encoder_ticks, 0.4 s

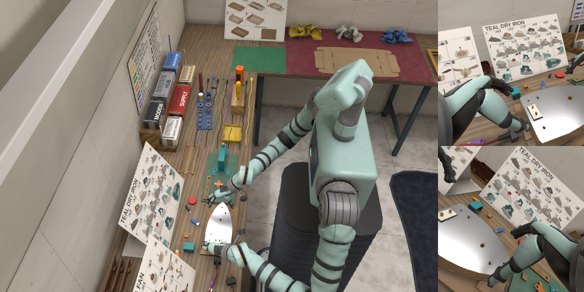R joints 19 16 -50 100 22 -85 87, 395 -21 108, 0 14 -99, 100 1 0, 81, tips 13 -11 103, 20 89 104, 5 89 106. L joints 0 38 -29 108 42 -45 64, 392 168 119, 6 -57 -82, -100 -10 0, 64, tips 13 -1 105, 19 -77 105, 6 -77 105. Torso joints 400. Base. Camera 275 881 1487, 9 -67 -74, -99 -12 -1
2266,2232,1477,3187,2296,1079,3034,81,13,-11,103,20,89,104,5,89,106,2052,2475,1720,3274,2521,1541,2772,64,13,-1,105,19,-77,105,6,-77,105,400,0,0,2048

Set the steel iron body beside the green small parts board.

2262,2232,1448,3107,2240,1176,3027,81,13,-11,103,20,89,104,5,89,106,2058,2438,1681,3164,2485,1643,2704,64,13,-1,105,19,-78,105,6,-77,106,400,0,0,2048
